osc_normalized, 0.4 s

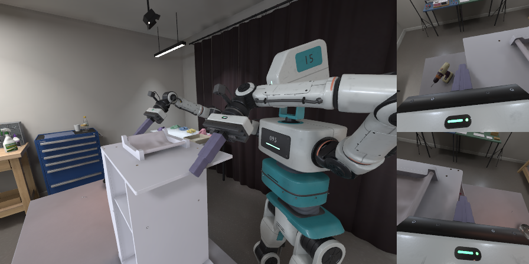R 755 -122 524, 66 37 -66, 49 -87 0, 0. L 541 273 525, 67 34 -66, 46 -89 0, 0. Base. Camera 596 641 703, -17 -96 -22, -98 18 -3

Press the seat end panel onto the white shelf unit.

[-0.004, 0.016, -0.002, 0.000, 0.000, 0.000, 1.00, 0.008, -0.014, 0.000, 0.000, 0.000, 0.000, 1.00, 0.000, 0.000, 0.000]
